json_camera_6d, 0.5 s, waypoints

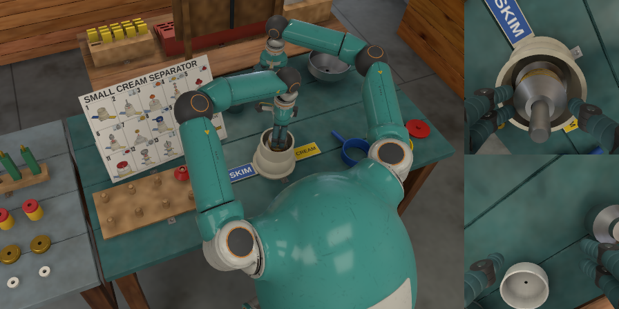R 135 -249 1501, -1 60 80, -99 -14 8, 80, tips 0 -49 145, 12 48 146, -12 48 147. L 147 -60 1349, -1 60 80, 18 -78 60, 57, tips 0 37 146, 12 -38 146, -12 -36 147. Base. Camera 1174, 2 -60 -80
{"right": {"position": [0.135, -0.249, 1.501], "rotation": [-0.159, 0.790, -0.592, -0.987, -0.136, 0.085], "gripper": 0.080, "thumb": [0.000, -0.049, 0.145], "index": [0.012, 0.048, 0.146], "middle": [-0.012, 0.048, 0.147]}, "left": {"position": [0.147, -0.060, 1.349], "rotation": [-0.984, -0.149, 0.095, 0.176, -0.782, 0.597], "gripper": 0.057, "thumb": [0.000, 0.037, 0.146], "index": [0.012, -0.038, 0.146], "middle": [-0.012, -0.036, 0.147]}, "base": [0.000, 0.000, 0.000]}

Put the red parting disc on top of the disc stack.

{"right": {"position": [0.135, -0.249, 1.500], "rotation": [-0.160, 0.790, -0.592, -0.987, -0.136, 0.085], "gripper": 0.080, "thumb": [0.000, -0.049, 0.145], "index": [0.012, 0.048, 0.146], "middle": [-0.012, 0.048, 0.147]}, "left": {"position": [0.120, -0.097, 1.290], "rotation": [-0.984, -0.148, 0.095, 0.176, -0.783, 0.597], "gripper": 0.058, "thumb": [0.000, 0.038, 0.146], "index": [0.012, -0.036, 0.146], "middle": [-0.012, -0.037, 0.147]}, "base": [0.000, 0.000, 0.000]}
